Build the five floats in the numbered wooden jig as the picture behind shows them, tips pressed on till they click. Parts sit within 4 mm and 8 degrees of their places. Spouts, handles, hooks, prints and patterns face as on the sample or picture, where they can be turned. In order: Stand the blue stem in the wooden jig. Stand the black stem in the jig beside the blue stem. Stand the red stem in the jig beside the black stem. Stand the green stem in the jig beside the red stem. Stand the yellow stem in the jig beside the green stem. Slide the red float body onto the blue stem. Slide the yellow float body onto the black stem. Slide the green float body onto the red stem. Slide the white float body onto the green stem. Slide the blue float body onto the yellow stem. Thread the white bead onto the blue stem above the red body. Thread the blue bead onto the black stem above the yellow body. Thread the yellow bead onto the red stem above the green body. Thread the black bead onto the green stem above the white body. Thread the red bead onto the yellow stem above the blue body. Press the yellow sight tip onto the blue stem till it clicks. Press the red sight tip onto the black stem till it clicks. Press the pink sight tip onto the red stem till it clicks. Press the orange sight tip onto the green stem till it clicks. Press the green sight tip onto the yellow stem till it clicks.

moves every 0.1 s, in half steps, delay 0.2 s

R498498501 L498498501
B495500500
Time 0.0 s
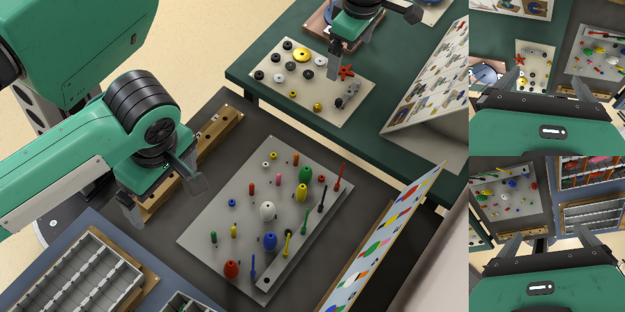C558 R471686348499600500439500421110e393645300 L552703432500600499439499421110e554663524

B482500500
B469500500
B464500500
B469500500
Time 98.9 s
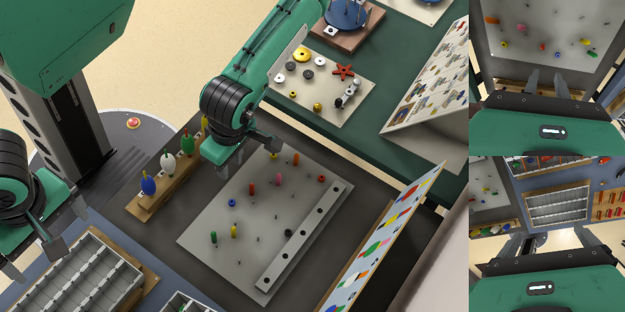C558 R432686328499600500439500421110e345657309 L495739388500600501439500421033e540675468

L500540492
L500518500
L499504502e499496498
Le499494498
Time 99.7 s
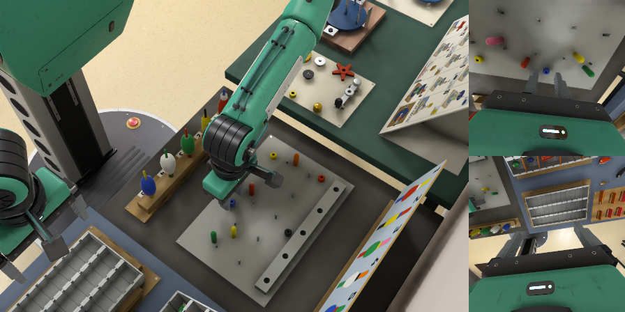C558 R432686328499600501439500421110e345656309 L495752381500600500439500421033e537682462

L499522502
L499520502
L499512502
hold
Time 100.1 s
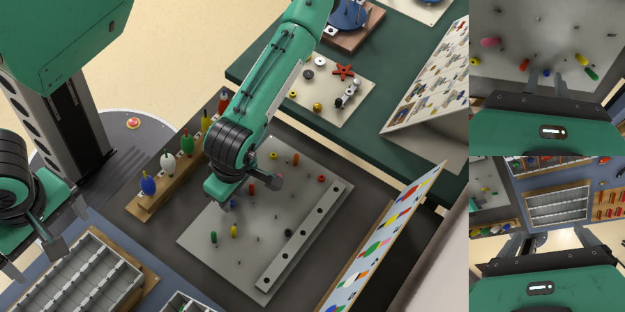C558 R432686328499600501439500421110e345656309 L495756381500600500439500420033e537684462

hold
L499498504500500500467
hold
L501500502
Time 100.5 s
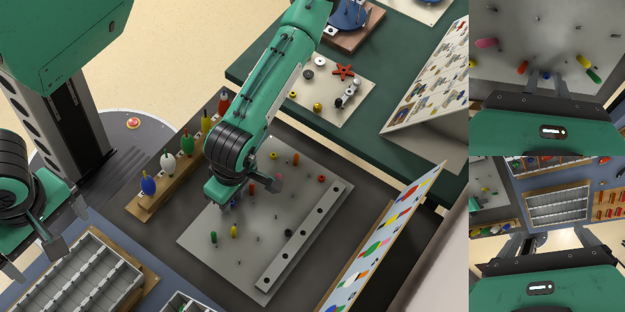C558 R432686328499600500439500421110e345656309 L495757381500600500439500420033e537685462

hold
L499500502
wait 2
L499484504
L498468508
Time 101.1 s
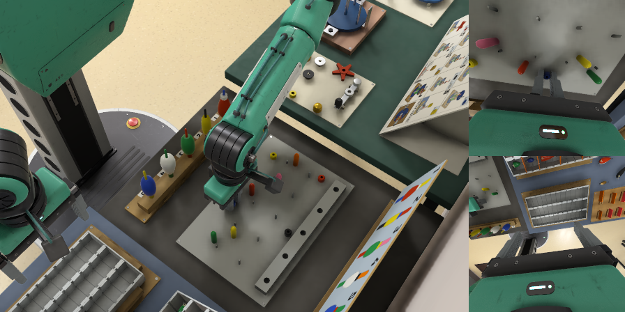C558 R432686328499600500439500421110e345656309 L496758381500600500439500420014e537685462

L493448523
L486438542
L479432558e517462536
L475434572e519458543
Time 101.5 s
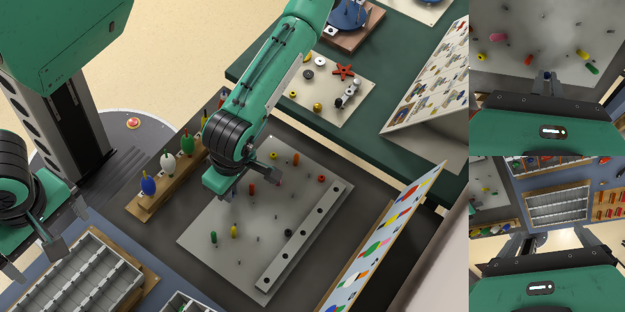C558 R432686328499600501439500421110e345656309 L495750384500600500439500420013e538682464

L474434576
L473436578
L473432578
L473438580
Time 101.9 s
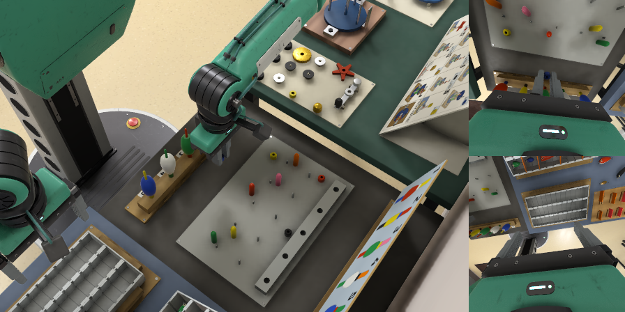C558 R432686328499600500439500421110e345658309 L489736399500600499439500421013e542674473

L475444572
L478450562
L485464546
L490478528
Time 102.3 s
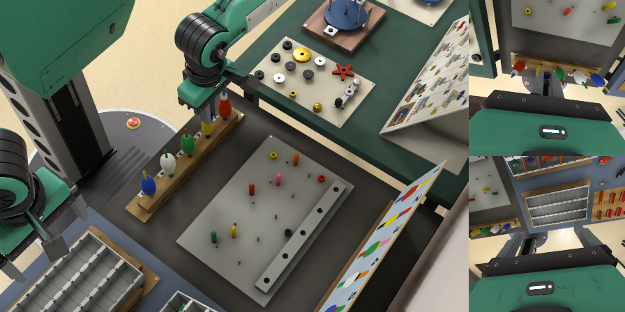C558 R432686328499600500439500421110e345657309 L484723414500600500439500421013e545667484

L496490515
hold
L499498502
hold
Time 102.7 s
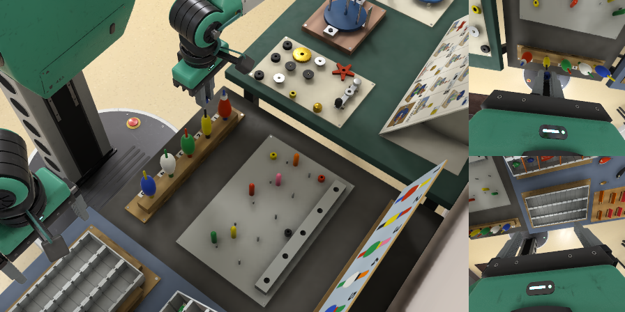C558 R432686328499600501439500421110e345657309 L482719419500600500439500420013e545664488

Re504492499 L499500504
L499508504
L496520505
L496528505
L499526502
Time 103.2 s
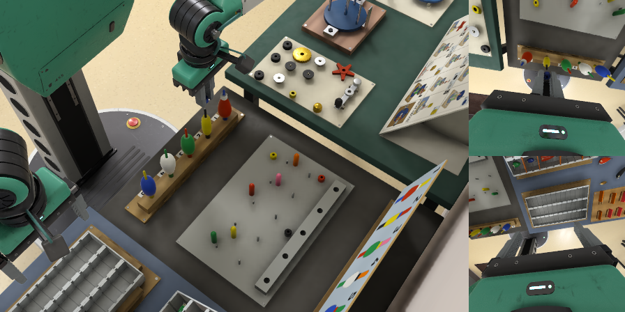C558 R432686328499600501439500421110e345656309 L482720419500600500439500420013e545663488

L499520502
L499518502
hold
L499502502
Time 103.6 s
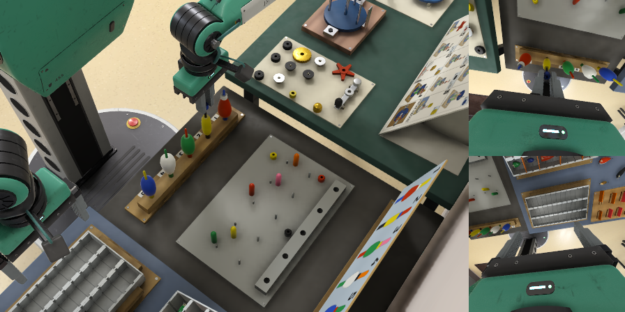C558 R432686328499600501439500421110e345656309 L482726420500600500439500420013e545667487

hold
hold
L499508504
L499520504
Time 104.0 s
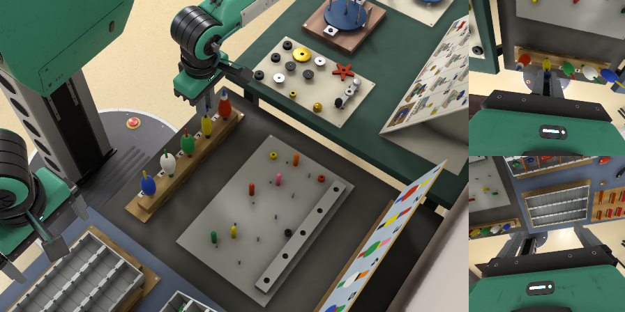C558 R432686328499600500439500421110e345656309 L482727420500600500439500420013e545668487

L499526502
L499526502500500500513
L499516502
L499506502
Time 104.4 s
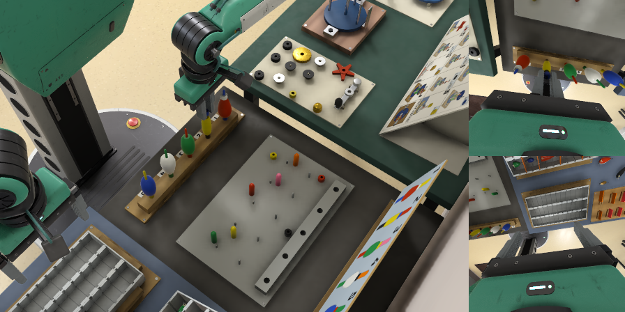C558 R432686328499600500439500421110e345656309 L482731420500600500439500420013e545670487

hold
hold
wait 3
L499482504
L499462504
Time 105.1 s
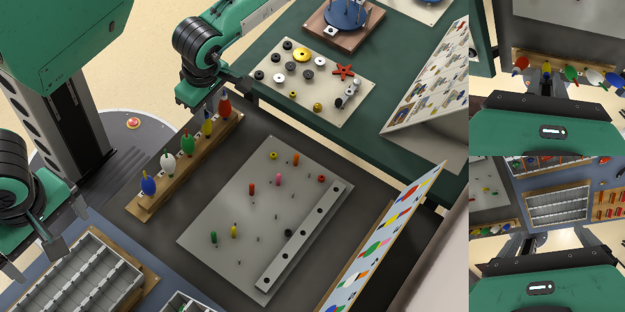C558 R432686328499600500439500421110e345656309 L482733420500600500439500420026e545672487

L499446502
L504444501
L515460498
L531486494500500500506
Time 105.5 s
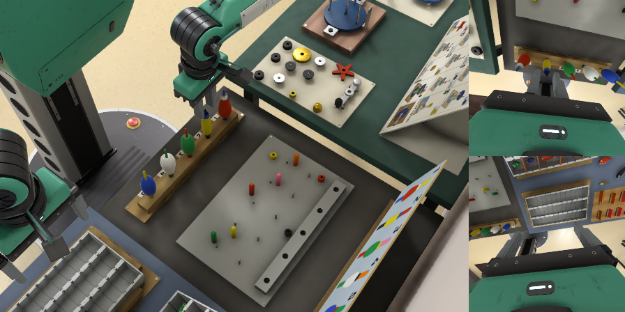C558 R432686328499600500439500421110e345656309 L482726420500600500439500421026e545668487

L551516488e504506524
L569540484
L580554481
L583560480
